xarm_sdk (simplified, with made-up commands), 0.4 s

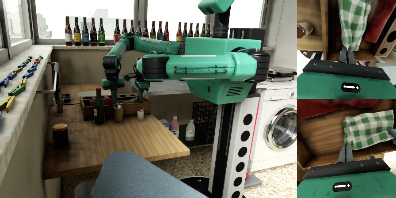R 514 -247 85, -10 -3 -99, -99 5 10, 2. L 364 -255 77, -1 -21 -98, -5 -98 21, 4. Camera 828 925 450, -38 -88 -28, -92 39 3
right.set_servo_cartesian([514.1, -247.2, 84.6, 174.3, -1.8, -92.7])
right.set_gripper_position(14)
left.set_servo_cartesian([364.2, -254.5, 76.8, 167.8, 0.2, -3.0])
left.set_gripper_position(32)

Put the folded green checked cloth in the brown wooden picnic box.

right.set_servo_cartesian([515.1, -233.2, 57.4, 174.3, -0.4, -92.7])
right.set_gripper_position(22)
left.set_servo_cartesian([364.5, -242.8, 53.2, 169.8, 0.0, -3.0])
left.set_gripper_position(31)
